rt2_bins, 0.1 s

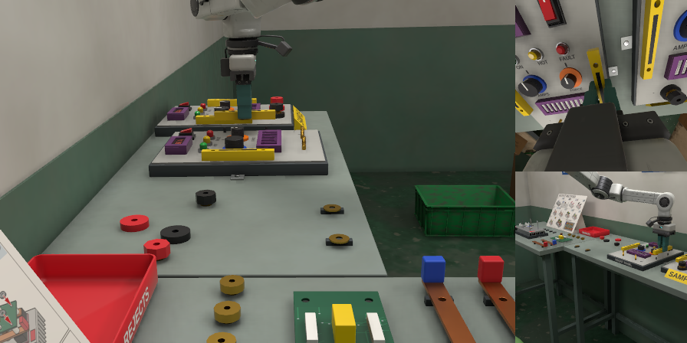R 726 -358 70, 0 0 -100, -7 -100 0, 15. Base. Camera 734 823 310, -3 -95 -30, -100 3 -3

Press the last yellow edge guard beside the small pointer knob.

0 129 128 127 128 128 128 255 128 128 128
